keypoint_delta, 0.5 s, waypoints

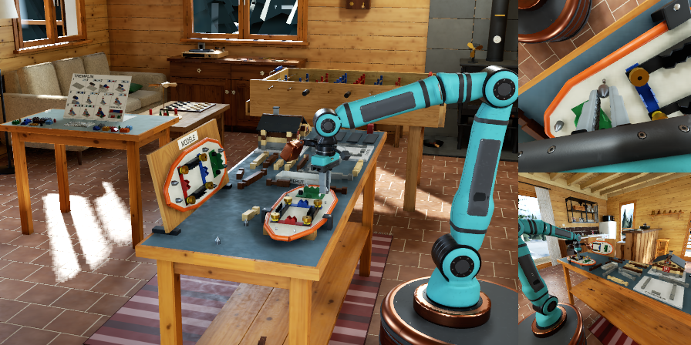R 219 648 1997, 0 100 1, -58 1 -82, 15. Base. Camera 735, 0 28 96, 100 0 0

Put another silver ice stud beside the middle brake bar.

R500516500491500488509500512 B500500500
